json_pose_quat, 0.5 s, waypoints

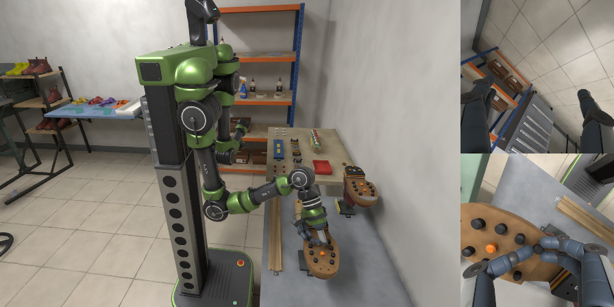R 460 -309 1010, 0 0 -100, -60 80 0, 8, tips 0 -14 129, 12 12 130, -12 10 130. L 83 564 884, -2 48 -88, -70 -63 -33, 126, tips 0 75 145, 12 -74 147, -12 -74 147. Base. Camera 306 -954 1703, -16 86 -48, 99 16 -3
{"right": {"position": [0.460, -0.309, 1.010], "rotation": [0.001, 0.318, -0.948, 0.002], "gripper": 0.008, "thumb": [0.000, -0.014, 0.129], "index": [0.012, 0.012, 0.130], "middle": [-0.012, 0.010, 0.130]}, "left": {"position": [0.083, 0.564, 0.884], "rotation": [0.226, -0.898, 0.363, 0.101], "gripper": 0.126, "thumb": [0.000, 0.075, 0.145], "index": [0.012, -0.074, 0.147], "middle": [-0.012, -0.074, 0.147]}, "base": [0.000, 0.000, 0.000]}

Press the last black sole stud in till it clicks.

{"right": {"position": [0.458, -0.304, 1.028], "rotation": [0.013, 0.317, -0.947, -0.039], "gripper": 0.024, "thumb": [0.000, -0.021, 0.129], "index": [0.012, 0.019, 0.131], "middle": [-0.012, 0.020, 0.131]}}
